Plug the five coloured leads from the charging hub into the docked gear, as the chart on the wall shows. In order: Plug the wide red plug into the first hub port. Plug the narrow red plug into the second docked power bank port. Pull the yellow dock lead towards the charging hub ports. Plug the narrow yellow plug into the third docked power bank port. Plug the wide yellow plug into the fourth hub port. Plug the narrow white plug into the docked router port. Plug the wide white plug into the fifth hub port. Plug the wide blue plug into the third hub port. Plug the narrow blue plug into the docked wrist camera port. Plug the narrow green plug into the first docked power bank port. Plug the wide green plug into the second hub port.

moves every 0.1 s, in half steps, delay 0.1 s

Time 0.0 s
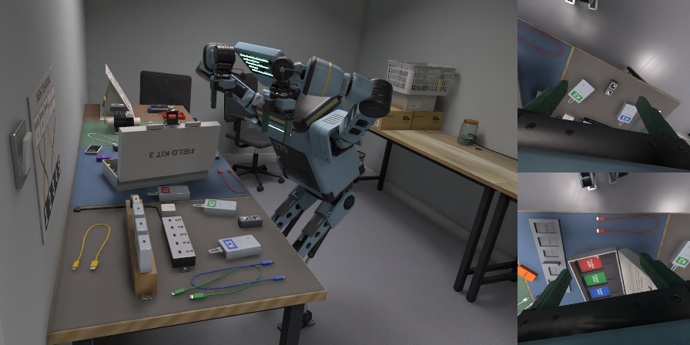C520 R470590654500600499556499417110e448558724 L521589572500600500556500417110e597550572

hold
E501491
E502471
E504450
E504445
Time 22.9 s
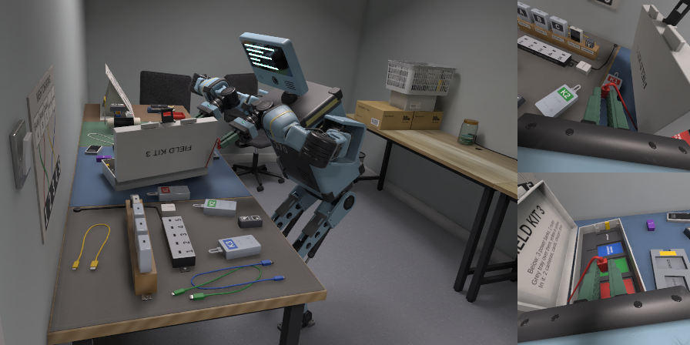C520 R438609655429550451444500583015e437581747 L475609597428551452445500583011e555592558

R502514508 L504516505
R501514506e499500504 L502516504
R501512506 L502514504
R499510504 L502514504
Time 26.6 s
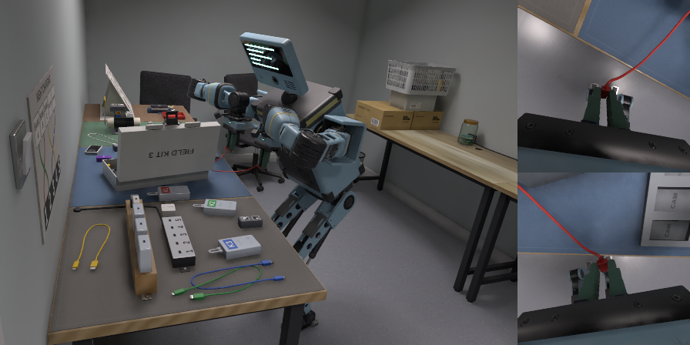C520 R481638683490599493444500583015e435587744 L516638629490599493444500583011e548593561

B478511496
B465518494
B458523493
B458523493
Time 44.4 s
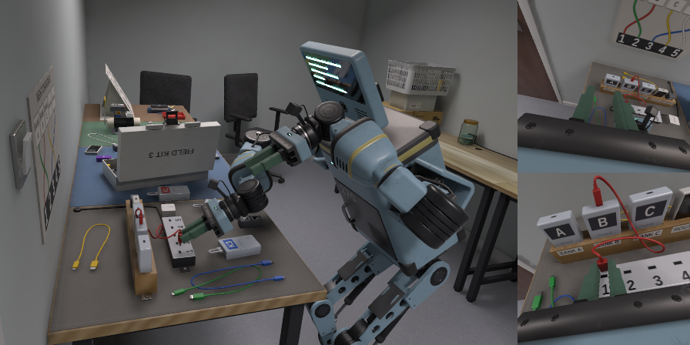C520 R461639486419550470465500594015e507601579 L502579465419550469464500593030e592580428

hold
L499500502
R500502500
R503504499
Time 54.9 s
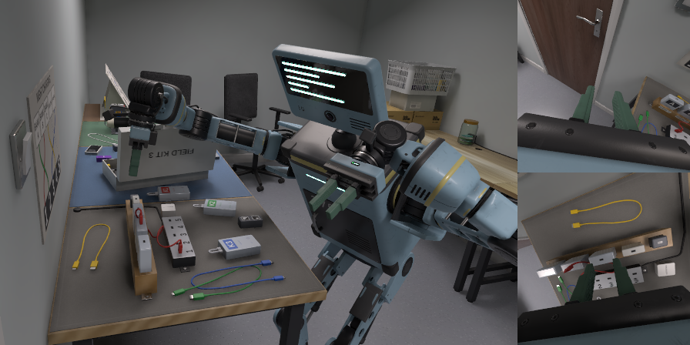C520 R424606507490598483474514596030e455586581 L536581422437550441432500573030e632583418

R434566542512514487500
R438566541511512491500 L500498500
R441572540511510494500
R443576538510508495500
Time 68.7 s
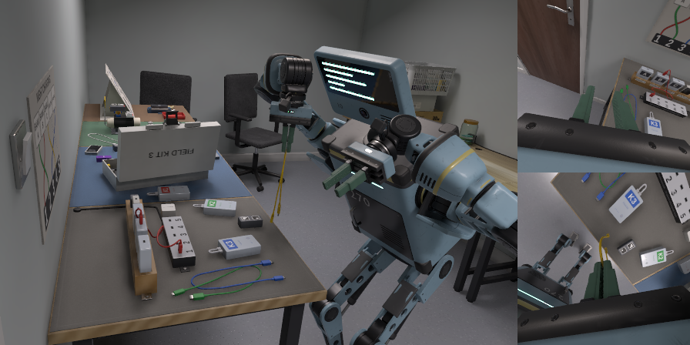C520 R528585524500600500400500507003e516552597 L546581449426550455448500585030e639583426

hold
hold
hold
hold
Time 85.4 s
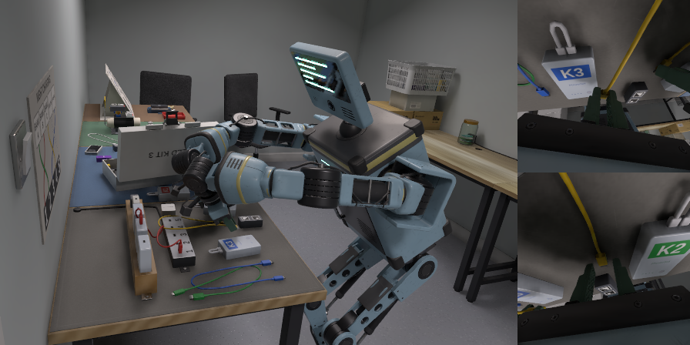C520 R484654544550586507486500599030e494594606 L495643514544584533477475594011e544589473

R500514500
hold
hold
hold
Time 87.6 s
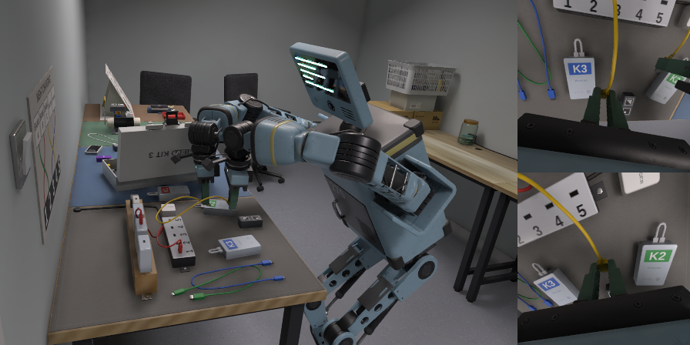C520 R471635538504600495479505598015e496576613 L492626513492599511477487596011e561565464

R490462522488490551500e516444563 L491480497479490546500e521502476
R498466535486490550500e509466575 L491480497480492544500e516506480
R504466548486492550500e503488586 L489480496480492544500e508512484
R510466561486494550500e498508593 L489480494479490546500e500518487
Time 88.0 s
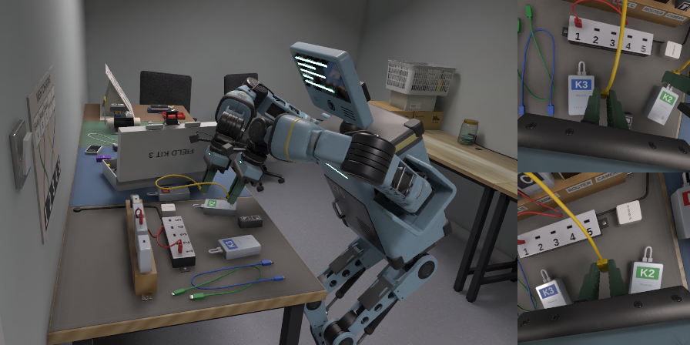C520 R469627542465592484470505595015e499565627 L490621512460591495474494596011e565565459

R517462572485494552500e498528601 L489478494480490548500e498514493
R520460580486496550500e498546601 L489476496480490548500e490516498
R518458585487498548500e506544596 L489472496481492546500e488512504
R512460572491500542500e513524577 L489472496484494539500
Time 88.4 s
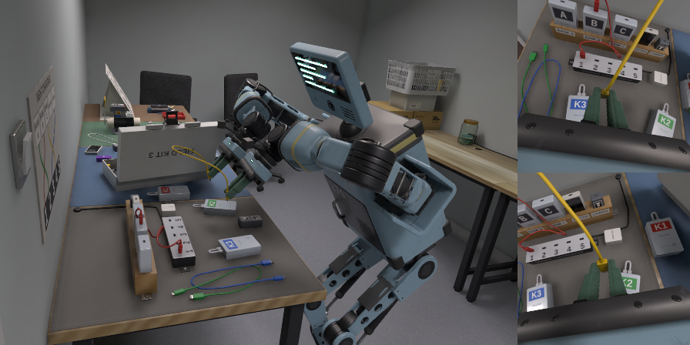C520 R473619558435570472464504593015e499570649 L488616511432570478468498595011e565568457

R508466550494500530500e513516552 L492476497487494529500
R501476528498502518500e505514527 L494484498493496519500
R498492510499502508500e500508506
L499500497
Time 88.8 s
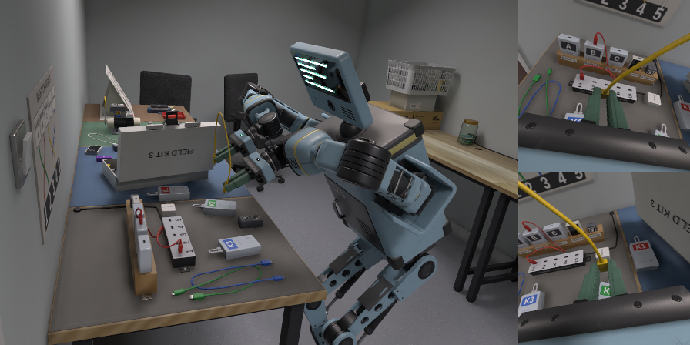C520 R474611570420551469464501593015e501575661 L487611510419550470465500594011e563568459

R500500500
hold
hold
hold
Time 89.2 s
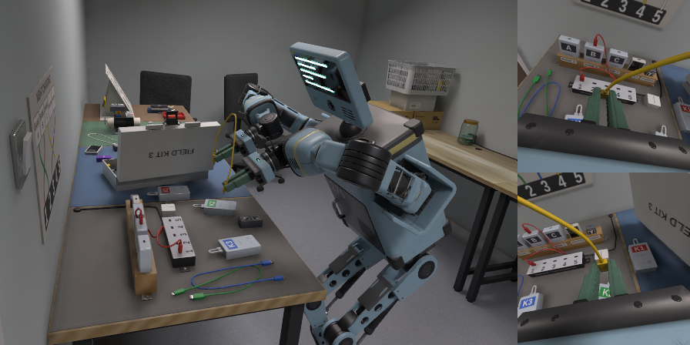C520 R474611570419550469464501593015e501575661 L487611510419550470465499594011e563568459

L500500500
hold
hold
hold
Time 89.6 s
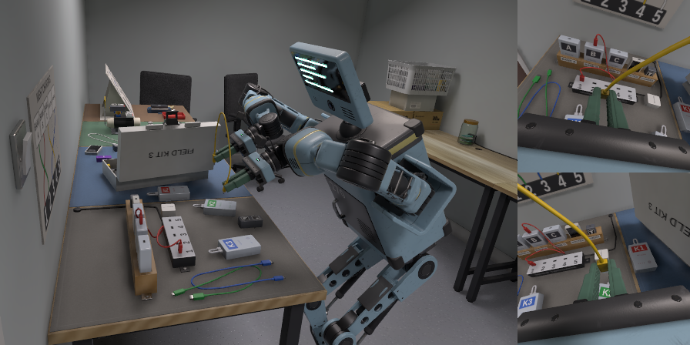C520 R474611570419550469464501593015e501575661 L487611510419550470465499594011e563568459

R490520486501500498500 L462508495502500494500
R480540474503498497500 L421514489504500489500
R474550467 L401520486505500485500e468518523
R475550468 L398520487506500483500e463518533
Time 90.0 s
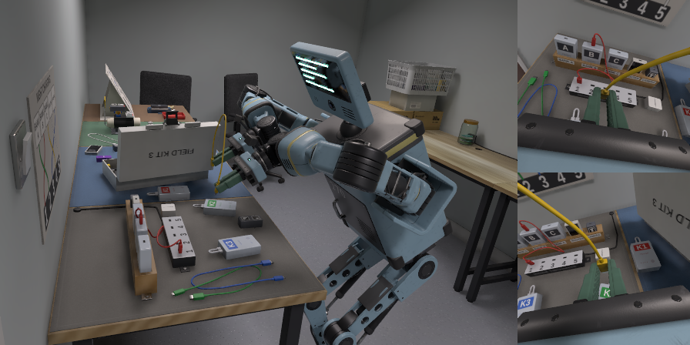C520 R472615567420552469464500593015e499577658 L478613509421554470464500593011e561570460

R480548467499500502500 L398518487506500483500e459522538
R482550468499500504500 L399518485506500483500e454528545
R485546471 L402516482506500483500e455530550
R487540476 L408518479505502485500e458532551
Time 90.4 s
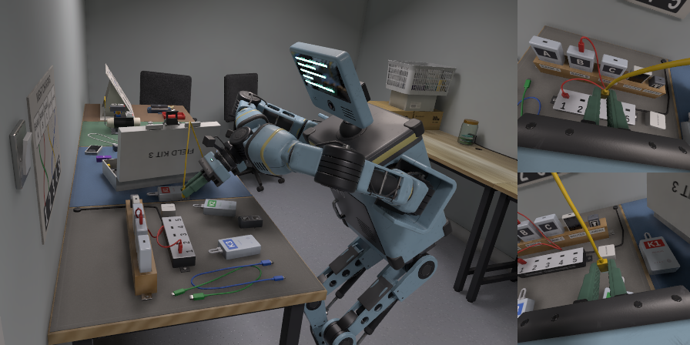C520 R467626560420551469464500593015e495582650 L456617505429565472464500593011e551575469

R492520487 L410512474503502492500e459532555
R499506497 L413506469e463534557
L427502474e469528557
L445502480
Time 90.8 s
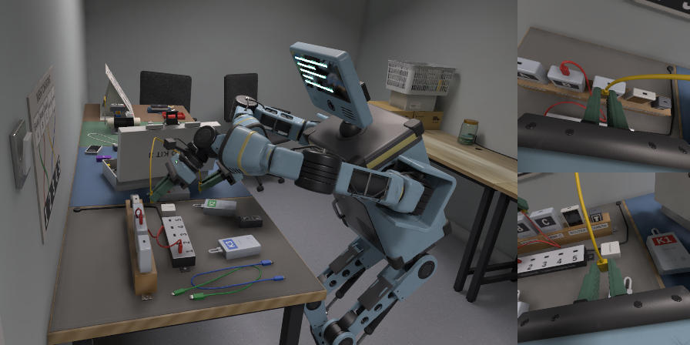C520 R465631556419551469464500593015e493585646 L436620499435571475464501593011e542582481

L470500489
hold
hold
hold
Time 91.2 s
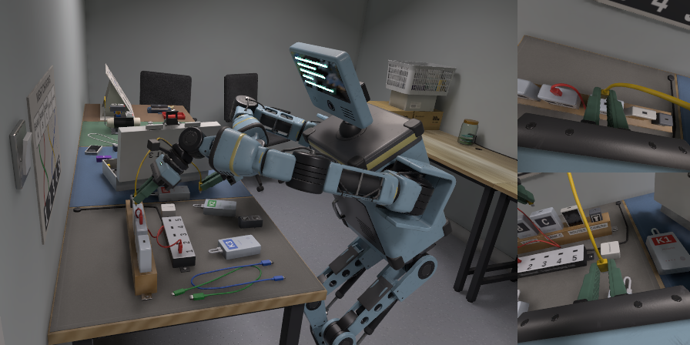C520 R466631557420551469464500593015e493585647 L429620497434571474464500593011e539585488

hold
hold
L501502503
L502504507
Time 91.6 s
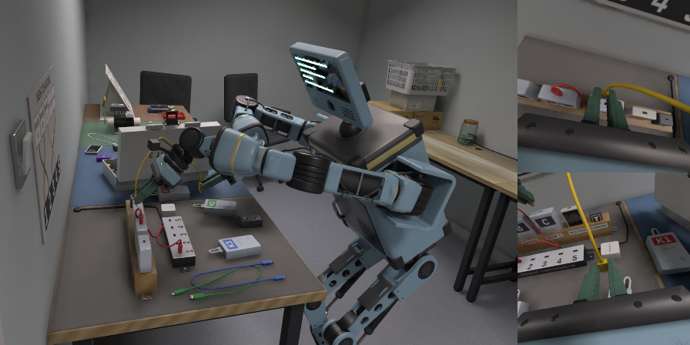C520 R466631557420551469464500593015e493585647 L429620497434571474464501593011e539585488

L501506509
L500506511
L500506511502498501500
L501506509
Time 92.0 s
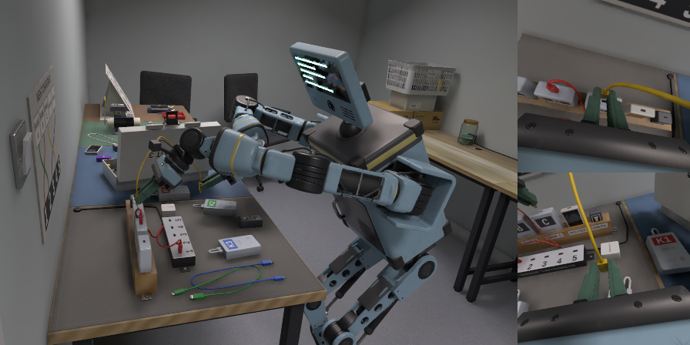C520 R466631557420551469464500593015e493585647 L429621499434571474464500593011e539586488

L502508507
L501510504
L499510502
L499510502
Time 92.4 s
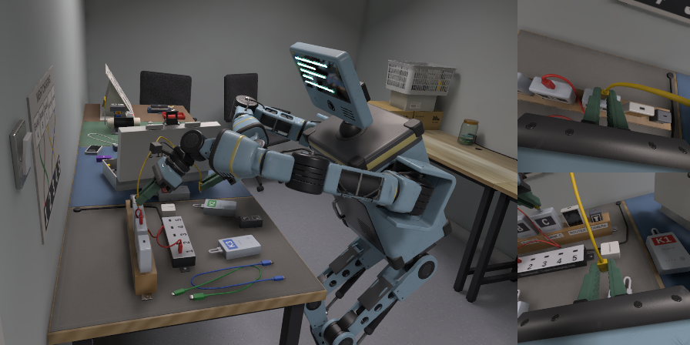C520 R466631557420551469464500593015e493585647 L429623500434571474463500593011e538586488

L500512500
L500514500
L500518500
L500522500
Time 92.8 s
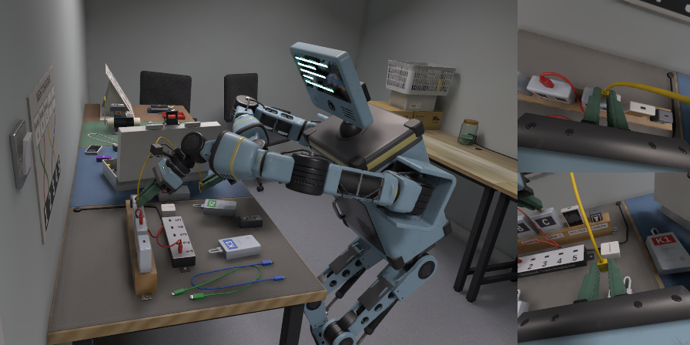C520 R466631557419550469464500593015e493585647 L429624500433570474464500593011e538587488

L498526499
L499528497
L499532497
L501530498
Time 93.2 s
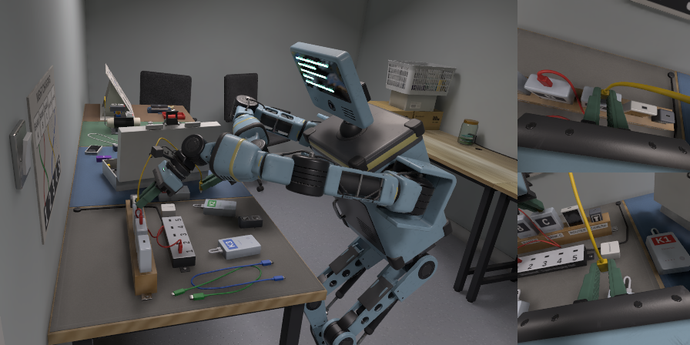C520 R466631557419550469464500593015e493585647 L429625500433569474464500593011e538588488

L499536497502500494500
L499540497
L496504499500500500500
hold
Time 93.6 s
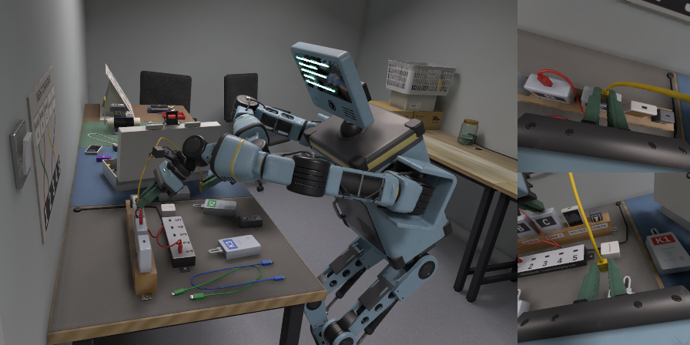C520 R466631557419550469464500593015e493585647 L430625500431568474464499593011e539588487

hold
hold
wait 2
L498500499
hold
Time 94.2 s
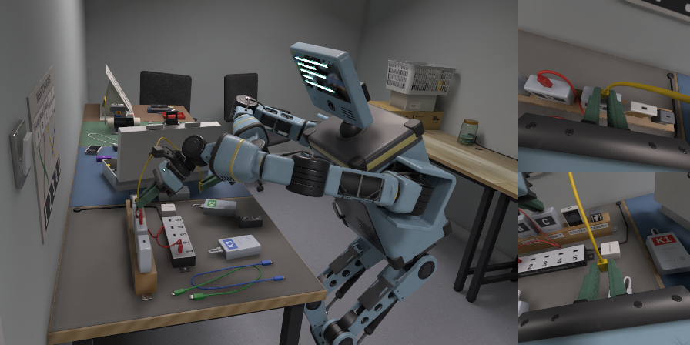C520 R466631557419550469464500593015e493585647 L429625500432568474464500593011e539588487

hold
hold
L500500500500500500500
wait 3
L500500500500500500519
hold
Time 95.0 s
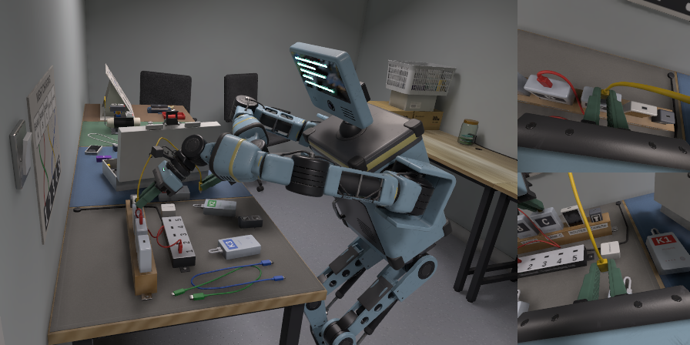C520 R466631557420551469464500593015e493585647 L429625500432569474464500593011e539587487

hold
hold
hold
L517484506
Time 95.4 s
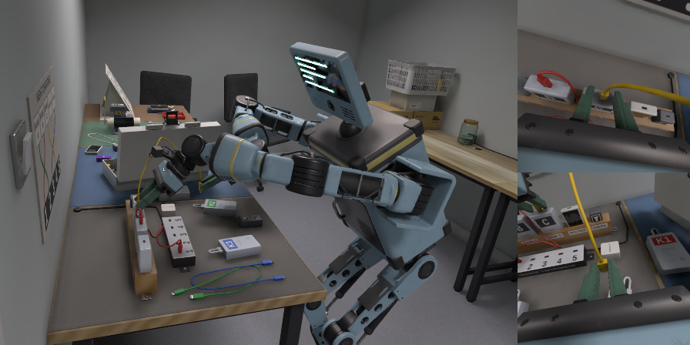C520 R466631557420551469464500593015e493585647 L429625500432569474464500593030e539587487

L545456516
L567434522
L572426524
L573426522
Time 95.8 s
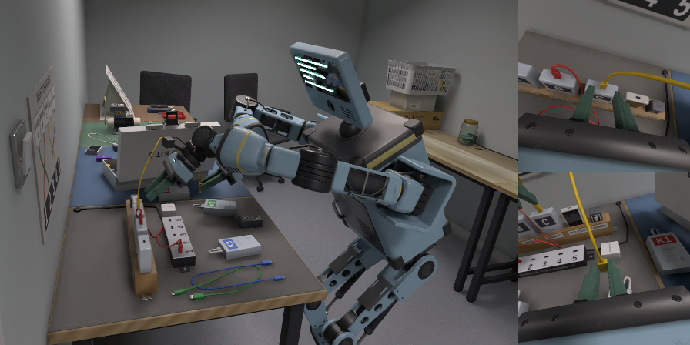C520 R466631557420550469464500593015e493585647 L438617503432568474464500593030e543580481

R501500498 L574426518
R503494480 L579428510
R508484454503500499500 L582430504499500497500e545450469
R508478431510502495500 L585436494499500496500e550452467
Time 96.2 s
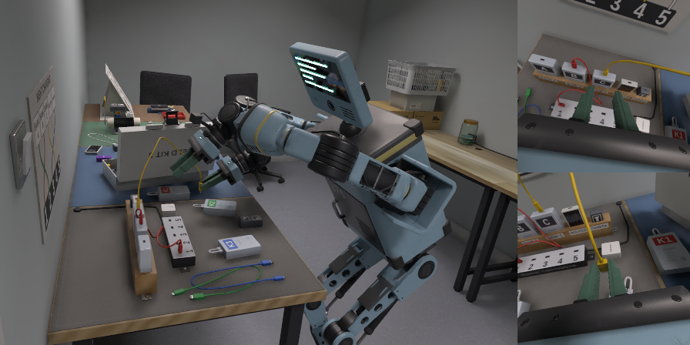C520 R466631555419550469464500593015e493585645 L454601507432568474464500593030e551569473

R506476417520504492500 L590444488e547474457
R509496410519502494500 L592452480502500494500e544496450
R514528409506500500500 L592458476e538510448
R503548422490500505500 L583464464e545510446
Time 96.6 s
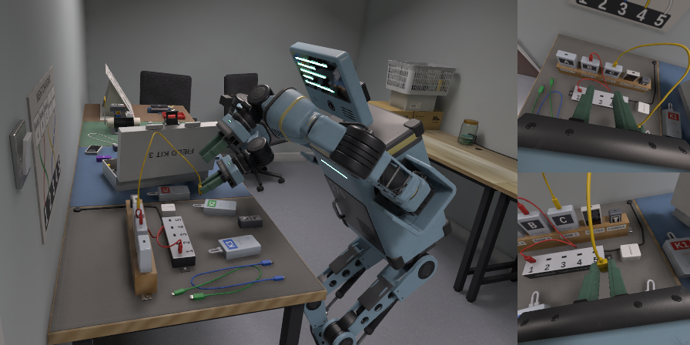C520 R468628538421557476465491593015e493580624 L473588505433570474464500593030e562563464

R486556438478498507500 L573474450e556506446
R457544453480496508500 L550484456501500498500
R425522460e497530486 L522494480
R417508470e502512488
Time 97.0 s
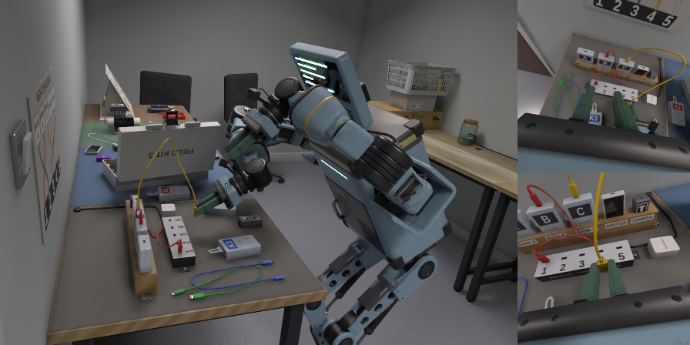C520 R465638523419551470465499594015e493590612 L489582496434571475464500593030e572565453

R431502479
R458500487
R482498496
hold
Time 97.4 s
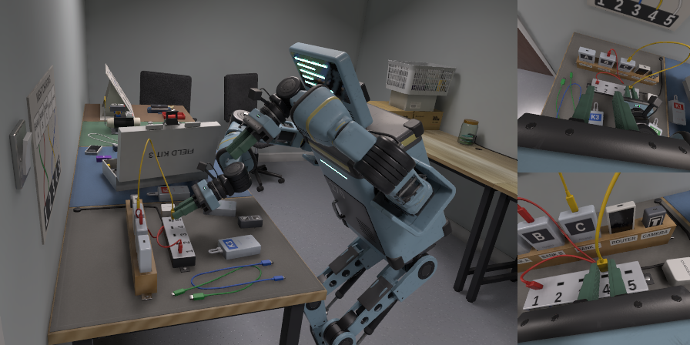C520 R450639517419551470464500593015e493592609 L489582496434571475464500593030e572565453

hold
hold
R500500500
R501502498
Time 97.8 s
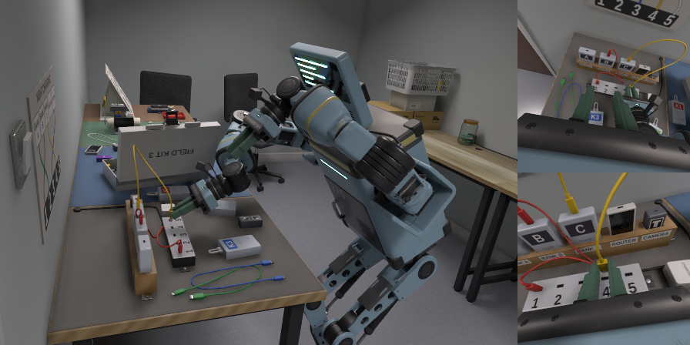C520 R450639517419550469464500593015e493592609 L489582496434571475464500593030e572565453

R503506497
R505508498
R505510498
R506510496498500499500
